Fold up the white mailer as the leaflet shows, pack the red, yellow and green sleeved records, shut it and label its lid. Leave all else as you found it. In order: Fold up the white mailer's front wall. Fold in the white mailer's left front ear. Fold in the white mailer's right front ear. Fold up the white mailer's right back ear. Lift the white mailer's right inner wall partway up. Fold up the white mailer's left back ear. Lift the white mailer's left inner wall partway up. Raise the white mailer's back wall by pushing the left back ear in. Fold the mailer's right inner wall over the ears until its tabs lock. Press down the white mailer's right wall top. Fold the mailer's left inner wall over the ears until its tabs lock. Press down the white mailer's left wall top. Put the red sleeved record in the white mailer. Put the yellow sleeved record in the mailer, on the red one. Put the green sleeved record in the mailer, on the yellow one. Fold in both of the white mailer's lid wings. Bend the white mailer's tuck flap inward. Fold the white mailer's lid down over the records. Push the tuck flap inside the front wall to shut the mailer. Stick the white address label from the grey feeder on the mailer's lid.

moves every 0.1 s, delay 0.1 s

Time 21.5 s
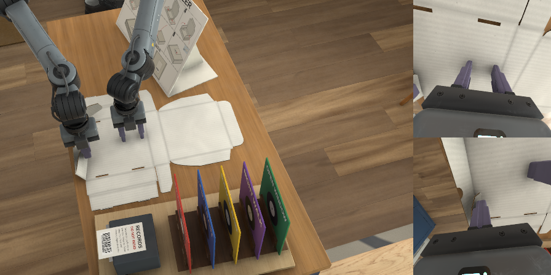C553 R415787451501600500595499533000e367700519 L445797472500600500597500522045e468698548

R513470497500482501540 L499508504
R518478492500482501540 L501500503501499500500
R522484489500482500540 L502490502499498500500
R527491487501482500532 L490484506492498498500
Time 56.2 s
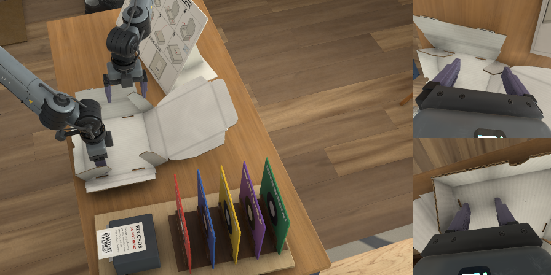C553 R424797448500600500475500597057e354699477 L439777495492600498597508524094e464703582

L472500494
L474500494500500501492
L481504495500500498500
L492510498501500496472
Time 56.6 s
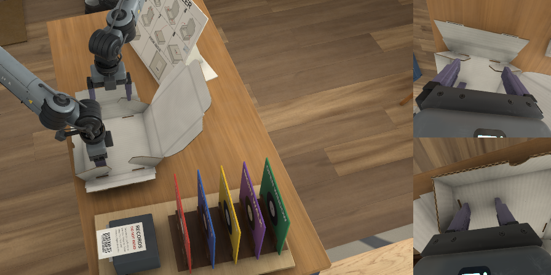C553 R424797448500600500475500597057e354699477 L428777492493600499597507525094e462703577

L497513499501500495500
R499507502 L498513499501500496467
R499489503 L498513499
R500467503 L498512500
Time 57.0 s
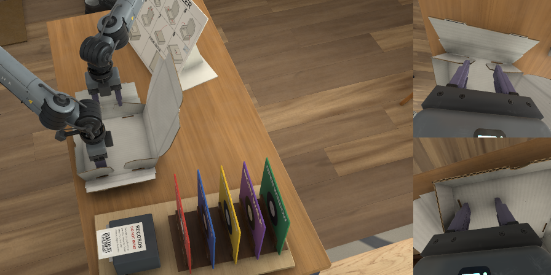C553 R424796448500600500475500597057e354699477 L427782491500600500597500525050e465703570

R500451500 L498510501
R500451494
R506467479
R514484464
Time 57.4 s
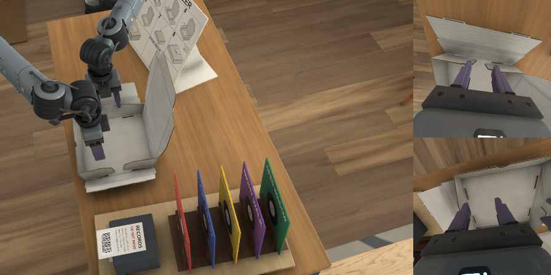C553 R425778447501600500474500597057e354701486 L427783491500600500597500524046e464703569

R520494455
R521500454
R521502454500501500500
R520502453
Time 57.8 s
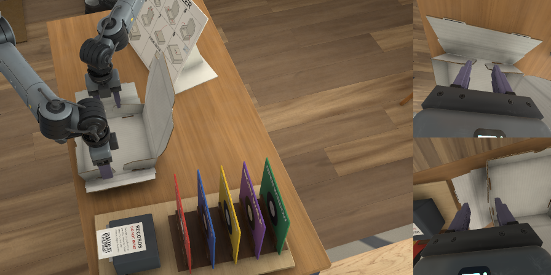C553 R434776428500600501475500597057e368701477 L427783491500600500597500524047e464703569

R520503454
R519507457
R513524472
R505537488 L498508501500500500489
